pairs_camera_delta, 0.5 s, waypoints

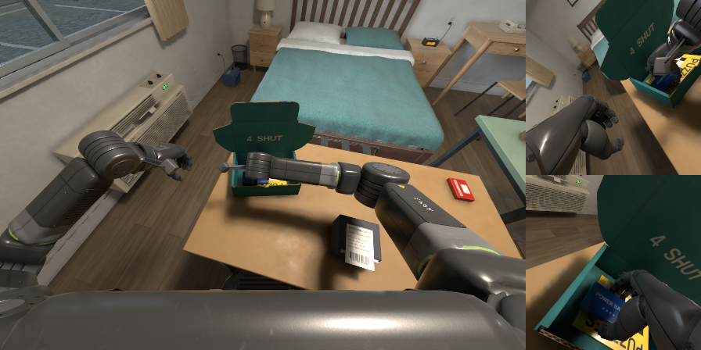R -30 3 699, 0 58 82, -3 -82 58, 67, tips 15 6 125, 21 88 125, 4 88 125, -12 88 122, -27 89 109. L -249 -8 550, -1 56 83, -26 80 -55, 26, tips 15 -27 124, 21 -68 125, 4 -67 125, -12 -68 121, -27 -70 109. Base. Head 0 54. Camera 1409, 0 -57 -82

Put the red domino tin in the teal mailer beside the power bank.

R: position x=+64 y=-36 z=-71 rotation rx=+0.4 ry=+3.0 rz=+4.4 grip=+29 thumb thumb_x=+0 thumb_y=-24 thumb_z=-5 index index_x=+0 index_y=+24 index_z=-5 middle middle_x=+0 middle_y=+25 middle_z=-4 ring ring_x=+0 ring_y=+25 ring_z=-4 little little_x=-1 little_y=+20 little_z=-11 | L: position x=+0 y=+0 z=+0 grip=-1 thumb thumb_x=+0 thumb_y=-1 thumb_z=+0 middle middle_x=+0 middle_y=+0 middle_z=+0 ring ring_x=+0 ring_y=+0 ring_z=+0 little little_x=+0 little_y=+0 little_z=+0
